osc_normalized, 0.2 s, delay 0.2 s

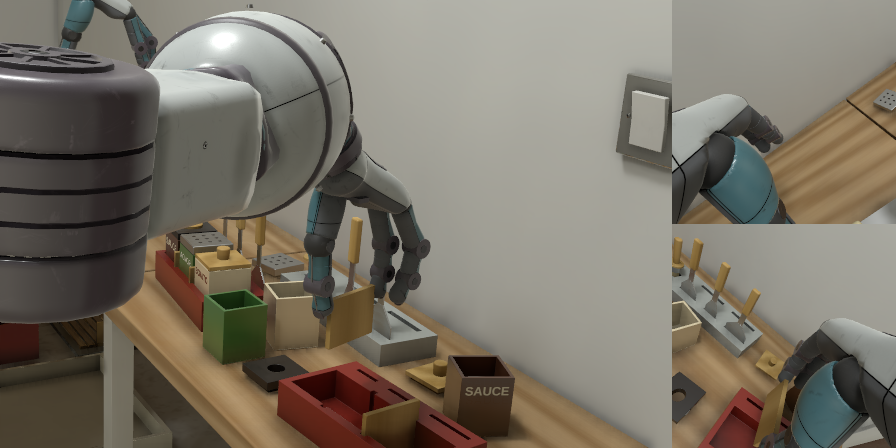R 687 -239 152, 0 0 -100, 96 29 0, 67, tips 23 16 154, 30 101 155, 6 107 155. L 602 501 264, 0 0 -100, -100 0 0, 119, tips 21 14 152, 30 -130 154, 6 -130 154. Base. Camera 221 -1101 516, 43 85 -29, 90 -43 7

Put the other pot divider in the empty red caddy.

[-0.017, -0.035, -0.110, 0.005, 0.003, -0.070, 0.12, 0.000, 0.000, 0.000, 0.000, 0.000, 0.000, 0.000, 0.000, 0.000, 0.000, 0.000, 0.000, 0.000, 0.000, 0.000, -1.00, 0.000, 0.000, 0.000, 0.000, 0.000, 0.000, 0.000, 0.000, 0.000, 0.000, 0.000, 0.000]
